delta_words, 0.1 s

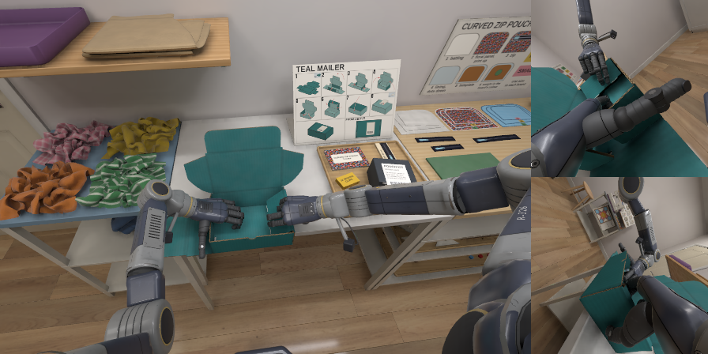R 50 629 387, -37 84 41, -92 -27 -28, 52, tips 15 15 124, 23 86 125, 6 78 125, -11 42 58, -22 39 58. L -127 678 384, 21 97 7, -97 22 -7, 53, tips 123 -16 39, 23 -81 105, 5 -85 107, -13 -78 106, -32 -69 91. Base. Head -7 49. Camera 1488, 0 75 66, 100 0 0

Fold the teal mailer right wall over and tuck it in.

R right 3 down 18 near 1 tipnear 1 cw 1 tipright 2 close 18t500507499i500497500m501497499r501498505l500501499 L down 10 near 2 tipnear 1 close 1t500500500i500501500m500500502r500500500l500499500 B500500500 E501500
